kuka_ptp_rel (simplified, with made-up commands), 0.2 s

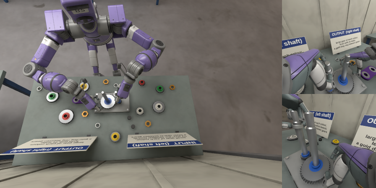R joints 107 41 -69 105 -113 57 -122, 577 -17 59, -12 47 -87, 97 25 0, 29, tips 16 17 107, 16 77 108, 6 43 74, -10 40 66. L joints 115 50 -59 102 87 -67 43, 576 100 166, -13 -47 -87, -96 28 0, 16, tips 17 -25 107, 17 -67 108, 6 -45 63, -10 -43 55. Torso joints 275. Base. Camera 874 152 944, -33 12 -93, 19 98 6

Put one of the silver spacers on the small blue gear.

R: GRIP(28.2)
L: PTP_REL {A1 -3.27, A2 0.69, A3 -0.60, A4 1.11, A5 -1.96, A6 2.76, A7 -0.36}
L: GRIP(0.8)
